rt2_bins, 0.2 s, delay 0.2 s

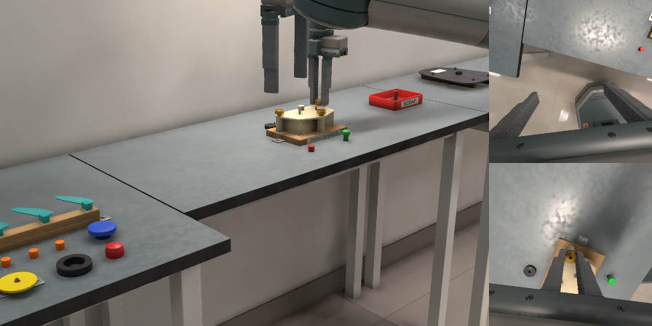R 662 -209 72, 0 0 -100, -98 18 0, 21. L 559 259 229, 0 0 -100, 0 -100 0, 128. Camera 91 1384 491, 42 -85 -33, -90 -44 -1

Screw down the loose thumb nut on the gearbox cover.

0 128 128 128 128 128 182 184 128 128 128 128 128 128 0
